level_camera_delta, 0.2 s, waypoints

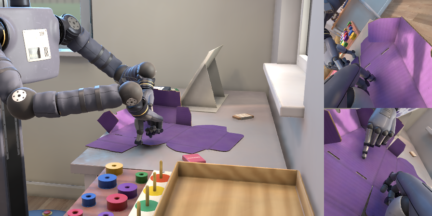R -50 425 1276, 4 100 7, 46 -8 89, 32, tips 17 13 108, 16 78 108, 7 43 74, -10 40 66, -21 39 60. L -66 423 1457, 19 98 -6, 28 0 96, 64, tips 10 8 124, 11 -97 125, 6 -45 62, -10 -43 56, -22 -42 51. Base. Camera 436, 0 24 97, 100 0 0

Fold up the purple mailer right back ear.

R508481509501500500496t498504498i500500500m500501499r500500499l500500500 L502524505503500502485t505477504i504518503m500500500r500500500l501501501 B500500500
